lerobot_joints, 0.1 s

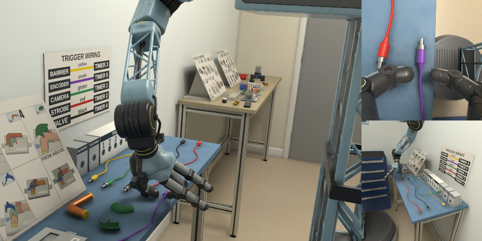R joints 31 102 35 118 61 -77 102, 369 -19 874, -12 -46 -88, -99 3 12, 22, tips 0 -24 158, 30 125 157, 0 22 160, -30 125 156. Torso joints 916. Camera 48 921 1350, 28 -93 -25, -95 -30 6
{"j1.pos": 31.3, "j2.pos": 101.5, "j3.pos": 35.3, "j4.pos": 118.4, "j5.pos": 61.2, "j6.pos": -77.5, "j7.pos": 102.2, "grip.pos": 15, "thumb_x.pos": 0.0, "thumb_y.pos": -23.7, "thumb_z.pos": 157.7, "index_x.pos": 30.3, "index_y.pos": 124.7, "index_z.pos": 156.8, "middle_x.pos": 0.0, "middle_y.pos": 21.8, "middle_z.pos": 160.1, "ring_x.pos": -30.3, "ring_y.pos": 125.3, "ring_z.pos": 156.5, "t1.pos": 915.6}

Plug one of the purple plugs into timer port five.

{"j1.pos": 32.1, "j2.pos": 101.2, "j3.pos": 34.4, "j4.pos": 118.5, "j5.pos": 60.5, "j6.pos": -76.7, "j7.pos": 101.9, "grip.pos": 15, "thumb_x.pos": 0.0, "thumb_y.pos": -23.6, "thumb_z.pos": 157.7, "index_x.pos": 30.3, "index_y.pos": 125.3, "index_z.pos": 156.3, "middle_x.pos": 0.0, "middle_y.pos": 21.8, "middle_z.pos": 160.0, "ring_x.pos": -30.3, "ring_y.pos": 125.2, "ring_z.pos": 156.6, "t1.pos": 915.6}
